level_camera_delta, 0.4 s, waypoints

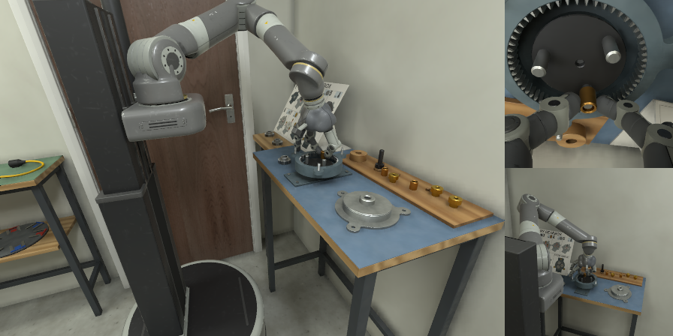R 219 302 774, 25 94 24, -55 -7 84, 13, tips 0 -20 175, 30 95 176, 0 17 177, -30 94 176. Camera 372, -3 41 91, 100 7 0

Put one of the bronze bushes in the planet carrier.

R500507500500500500501t500498500i500500500m500500500r500500500
